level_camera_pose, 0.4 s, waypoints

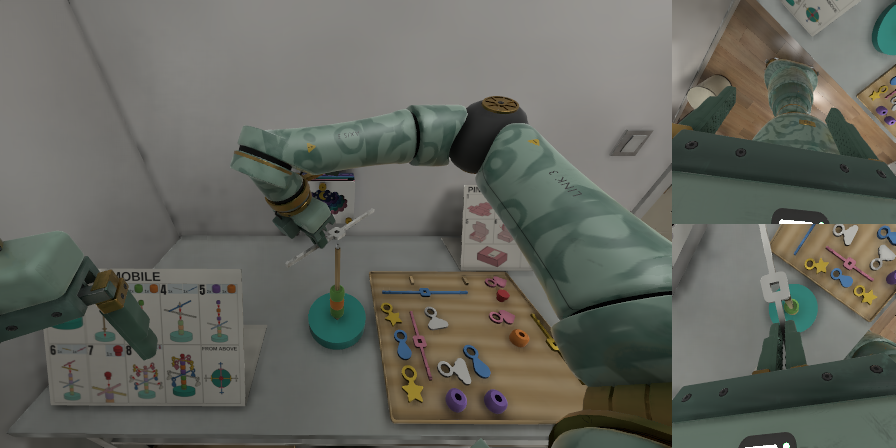R -34 295 373, 28 91 31, 73 1 -68, 6. L -233 218 92, 0 100 -1, 89 0 46, 110. Base. Head -27 34. Camera 616, 0 57 82, 100 0 0
R491574343528591531573501432006 L442554273500600499589500546110 B500500500 E500500

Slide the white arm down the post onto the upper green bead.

R492578340529590531574500433000
